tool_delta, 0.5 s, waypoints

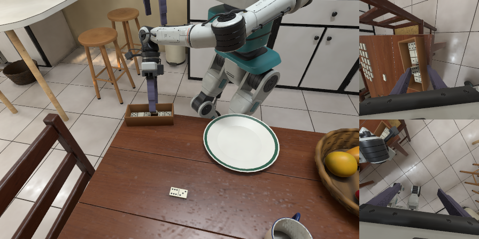R -112 300 892, 0 100 0, -54 0 84, 128. L -121 525 580, 0 85 -53, 1 53 85, 55. Camera 567, -3 72 70, 100 4 0

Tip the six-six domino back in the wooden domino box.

R500500500 L500511487500500500499
